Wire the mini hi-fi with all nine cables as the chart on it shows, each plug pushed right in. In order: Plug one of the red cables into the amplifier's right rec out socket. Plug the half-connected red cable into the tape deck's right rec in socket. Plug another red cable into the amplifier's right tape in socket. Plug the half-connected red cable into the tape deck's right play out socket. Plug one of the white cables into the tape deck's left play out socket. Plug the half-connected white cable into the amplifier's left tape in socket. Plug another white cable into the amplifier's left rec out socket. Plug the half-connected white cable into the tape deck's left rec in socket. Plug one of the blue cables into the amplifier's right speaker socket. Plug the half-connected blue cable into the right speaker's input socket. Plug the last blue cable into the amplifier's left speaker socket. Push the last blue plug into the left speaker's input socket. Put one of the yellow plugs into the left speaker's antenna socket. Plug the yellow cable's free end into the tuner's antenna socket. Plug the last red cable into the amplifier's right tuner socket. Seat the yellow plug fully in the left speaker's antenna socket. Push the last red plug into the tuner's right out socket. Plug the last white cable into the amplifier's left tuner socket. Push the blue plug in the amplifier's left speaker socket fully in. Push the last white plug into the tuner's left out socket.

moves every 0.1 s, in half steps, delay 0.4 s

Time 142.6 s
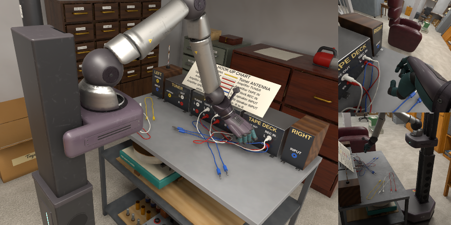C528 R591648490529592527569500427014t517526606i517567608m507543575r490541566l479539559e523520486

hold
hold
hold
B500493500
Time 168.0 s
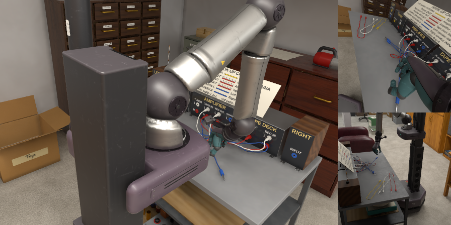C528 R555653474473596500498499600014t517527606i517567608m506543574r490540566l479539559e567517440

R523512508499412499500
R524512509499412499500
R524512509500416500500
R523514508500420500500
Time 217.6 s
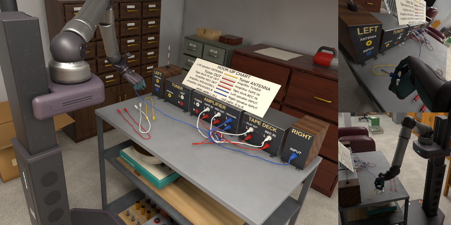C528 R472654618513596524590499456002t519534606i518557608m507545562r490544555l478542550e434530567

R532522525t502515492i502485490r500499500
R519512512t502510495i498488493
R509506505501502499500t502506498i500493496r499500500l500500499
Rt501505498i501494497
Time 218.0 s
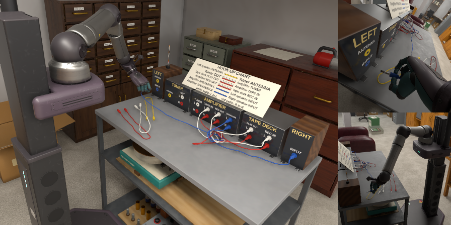C528 R481660625518597518572500430002t518534606i523557607m507546562r490544555l478542551e442547571

hold
R500498497
hold
hold
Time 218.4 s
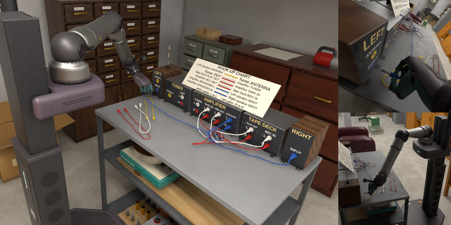C528 R484663628519597518569500428002t519534606i519557607m507546562r490543556l478542550e444554572

hold
hold
hold
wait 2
R509498503501500499500
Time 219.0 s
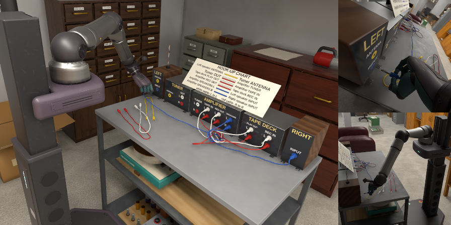C528 R484663628519596518569500428003t519534606i518557607m507546562r489543555l478542550e444555572

R516500510503500497500e496516502
R522500515504498496500
R523500519504498496500
R519500518
R519500515
R519498515
R519496515
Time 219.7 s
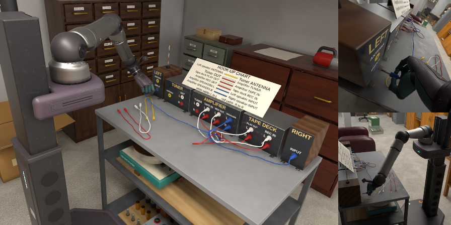C528 R486663630521596519569500428003t519534606i518557607m507546562r489543555l478542550e444556572

R514498511
hold
hold
hold
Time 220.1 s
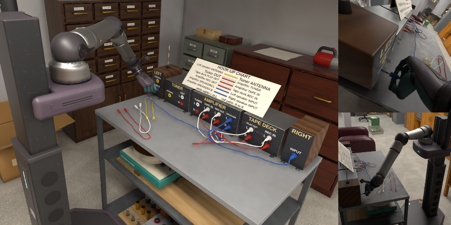C528 R489663633521596520570500428003t519534606i518557607m507546562r489543555l478542550e444560572

hold
R506498503t500507497i502492496l500500501
R511498508t500508496i502491495
R516496512t501510496i502489495
R516494515t501512494i502487493
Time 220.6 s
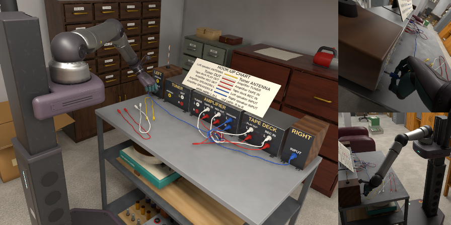C528 R491663634521596520570500428003t519534606i518557607m507546562r489543555l478542550e445562572

R517492517t502514493i503485492l501500500
R516494515t502516491i503484490
R520494519t503518490i504482488
R523494522t504520489i505480487
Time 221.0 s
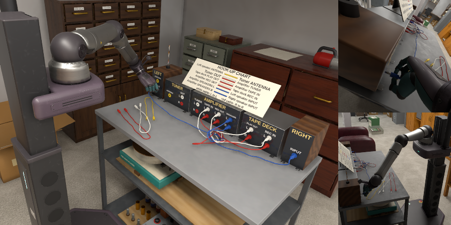C528 R492663635521596520570499428002t518534606i519557607m507546562r489543556l477542551e445564572

R522494521t504521488i505479486
hold
hold
hold
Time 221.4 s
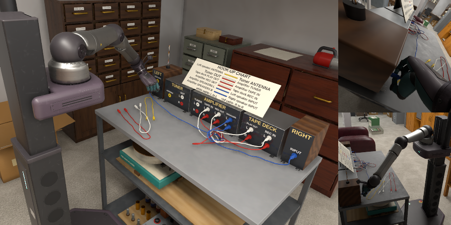C528 R493663637521596519569499428001t516535605i518557607m507546562r489543556l478542551e445568572

hold
R503494500t504516491i504483490
R501496496t501505497i501494497
R500498494t500499500i500501500
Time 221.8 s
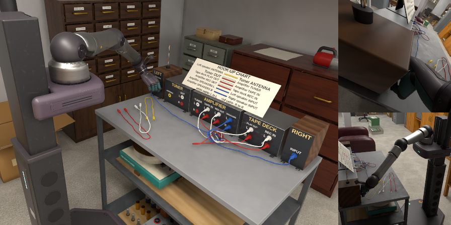C528 R495663639521596520569499428001t515536605i518557607m507546562r489543556l478542551e446573571

Rt500497501i500503500
R500498494t500495501i500503500
R494498492
R477494475t500498499
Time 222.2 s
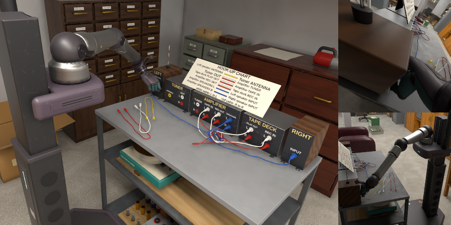C528 R495663639522596520569499428002t515535605i518558608m507546562r489543556l478542551e446572571

R461492460499502501500t501500500i500502500m500499504r500498503l500498503
R464492463m500499506r500499503l500499503
R475494474t502500501m500500506r501498506l501498506
Ri499501500m499500506r500499504l501500504
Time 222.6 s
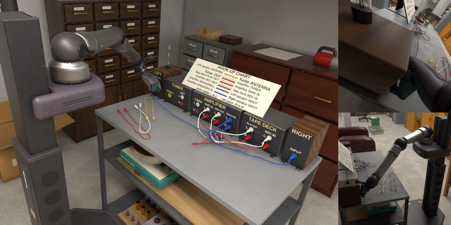C528 R495664638522596520569500428008t515530606i518561608m507546562r489543556l478542551e446570572

Rm499499505
Rm500499504r500500502l500500502
Rm500500502
R500496494t500498500i500502500m500500502r500500502
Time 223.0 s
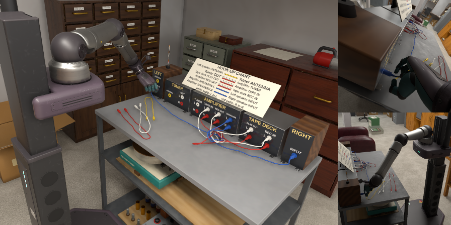C528 R490663634521596520569499428009t516530606i518563608m507545568r490542560l478540554e445562572

R497488492500498500500r500500502l501500501e494484500
R494478486500496500500t500498500e490464499
R484464471500484500500
R476452452500472500500r500499501l500499501
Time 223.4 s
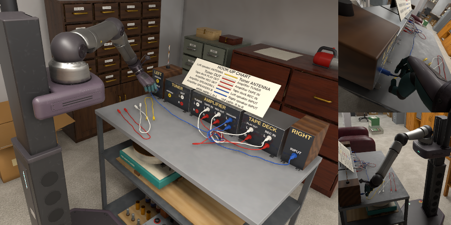C528 R490663633521596519569499428009t517530607i517564608m506544573r490541564l478540558e445561572

R472444428499452499500
R468444412499438499500
R468450400499426499500
R470458396497422500500
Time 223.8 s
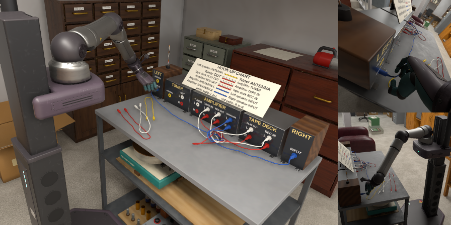C528 R488659631520596520572499431012t517528607i518566608m506544574r490541565l479540559e444556572

R471468400496424499500
R474476409497430500500e423432473
R477480420497438500500e419452480
R480482425497444500500
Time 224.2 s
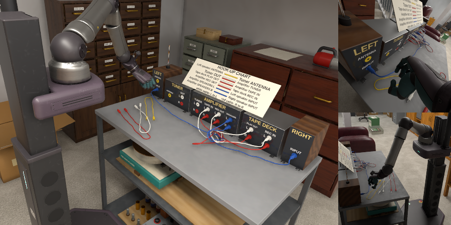C528 R484651619514595526591498459012t517528607i518566608m506544574r490540566l478539560e440532567

R483484431497448500500e492466479
R486488434497448500500e543464472
R486488434499444499500
R484488432501434499500
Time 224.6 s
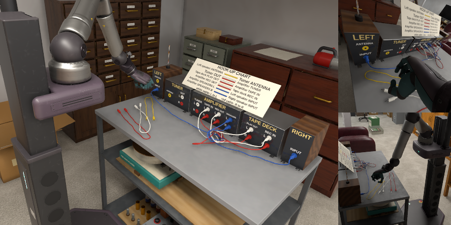C528 R480647606504596529600497496012t517528607i518566608m506544574r490540566l478539560e429519562

R483486431501424499500
R483486431503416500500
R484486435503412500500
R487490438504412498500
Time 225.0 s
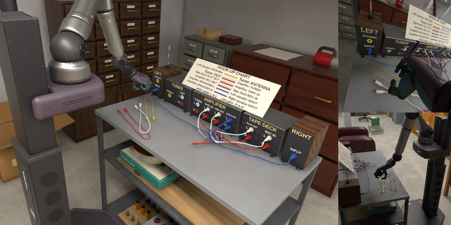C528 R478645595497596527597496525012t517528607i518566608m506544574r490540566l478539560e432513558

R495492445504410498500
R500496450506410500500
R508498457506410500500e601510414
R515504461504410498500e585516426
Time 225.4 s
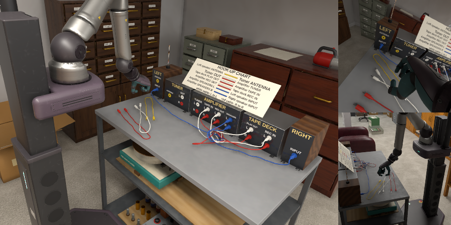C528 R475643584487596523577495564012t517528607i518566608m506544574r490540566l478539560e453509548

R519508468504410498500e567524448
R524512475504410498500e550532473
R528516482504410498500
R531520488501410499500
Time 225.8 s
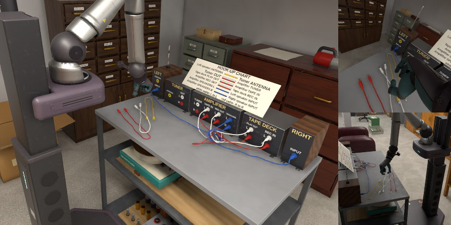C528 R474643577477596517539493592012t517528607i518566608m506544574r490540566l478539560e471509534

R534522494501410499500
R535526501500410500500
R538528506501410501500
R541530509501410501500
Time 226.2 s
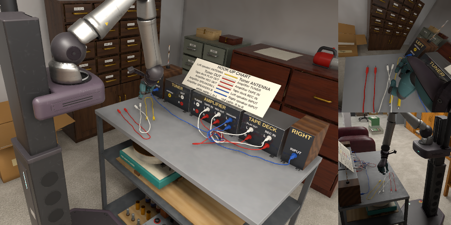C528 R478644574472596507491490599012t517528607i518566608m506544574r490540566l478539560e480513529

R541530512501410501500
R541530512501412501500
R538530512501414501500
R538532512501418501500
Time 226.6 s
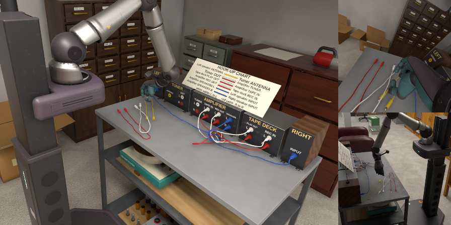C528 R484648574472596495445489583012t517528607i518566608m506544574r490540566l478539560e482523536

R534532511501426501500
R530530509501438501500e484592543
R521526507501452501500
R513522504501466501500
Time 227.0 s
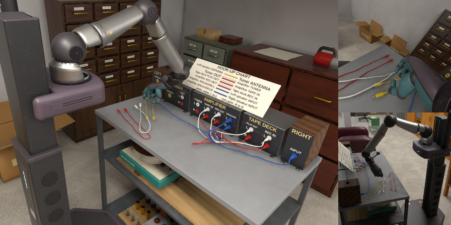C528 R490653576476596483413487548012t517528607i518566608m506544574r490540566l478539560e483537545

R507518501500480500500
R503510500500490500500e493526510
R501504499e493514507
hold
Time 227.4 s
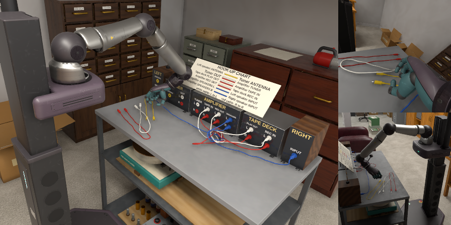C528 R495658577482596477402486517012t517528607i518566608m506544574r490540566l478539560e481551551

hold
hold
R498508487
R498520476
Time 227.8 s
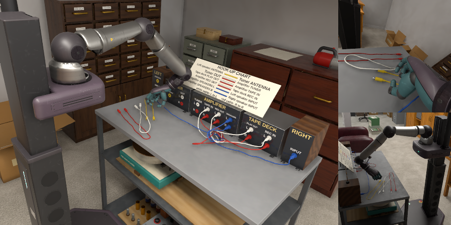C528 R496660578484596475402486510012t517528607i518566608m506544574r490540566l478539560e480556553

R496538458
R496552449
R496560452e499538504
R496558466
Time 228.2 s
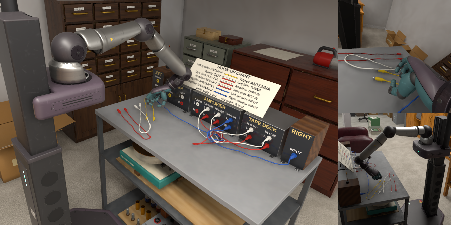C528 R496661577484596475402486510012t517528607i518566608m506544574r490540566l478539560e479556553

R497546480
R498532490
hold
hold
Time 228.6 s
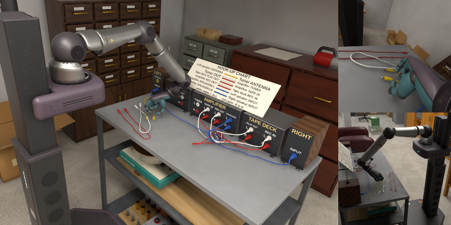C528 R495669570484596475402486510012t517528607i518566608m506544574r490540566l478539560e480559553

hold
hold
hold
hold
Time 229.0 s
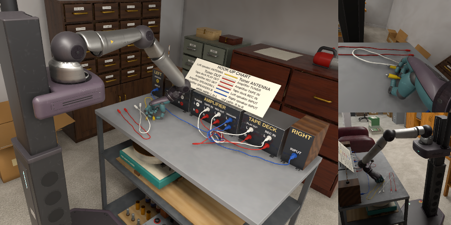C528 R495673569484596475402486510012t518528606i518566608m506544574r490540566l478539560e480564553

R498506496t499504501i500495500
R498508496t500504501
R497508497i501495500
Rt500502501i501495500
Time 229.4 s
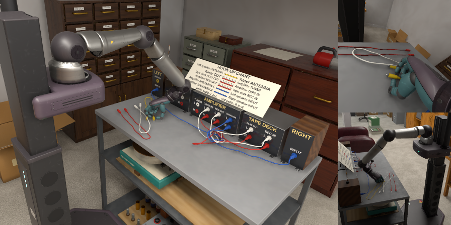C528 R495673569484596476402486510012t518529606i518566608m506544574r490540566l478539560e480564553

Ri501495500
Rt499502501i500495500
Rt499502501
Rt499501500i500497498
